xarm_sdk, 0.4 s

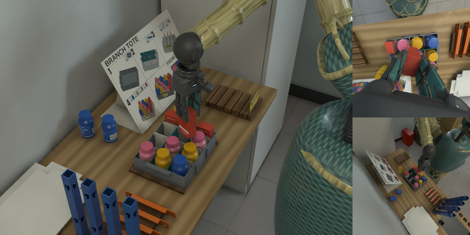R 513 100 225, 0 0 -100, 19 98 0, 31. Base. Camera -201 927 1187, 50 -54 -67, -74 -67 -1
arm.set_servo_cartesian([513.5, 99.9, 225.5, -180.0, -0.1, 169.3])
arm.set_gripper_position(238)
base.move(0.0, 0.0, 0.0)

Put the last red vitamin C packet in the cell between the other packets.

arm.set_servo_cartesian([562.8, 40.4, 211.6, -180.0, 0.0, 187.2])
arm.set_gripper_position(224)
base.move(0.1, 0.0, 0.0)
